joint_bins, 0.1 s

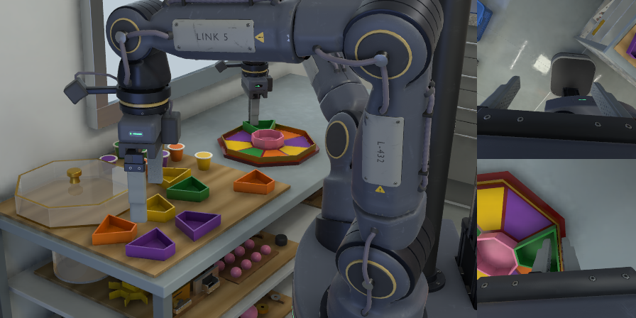R joints 58 40 -14 53 1 69 -82, 289 -732 39, 0 1 -100, 25 -97 -1, 16. L joints -23 6 -6 96 -19 84 20, 386 198 265, 0 0 -100, 0 -100 0, 110. Torso joints 508. Base. Camera 202 1103 705, 6 -92 -39, -100 -7 2

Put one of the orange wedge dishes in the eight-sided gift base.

126 122 128 134 126 128 126 44 128 128 128 128 128 128 128 255 128 128 128 128
